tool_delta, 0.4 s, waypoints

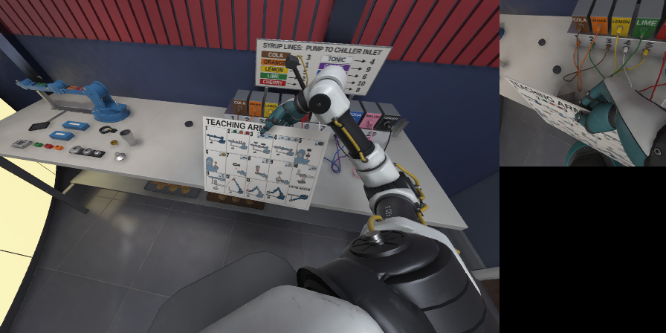R 49 344 446, -70 65 -30, 4 46 89, 0, tips 15 41 124, 21 54 126, 3 53 127, -12 51 120, -27 48 109. Base. Head -25 48. Camera 600, 1 76 64, 100 -1 0

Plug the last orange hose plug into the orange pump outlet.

R497501503500500500500t503528485i498482492m502492496r501499500l500500500 B500500500
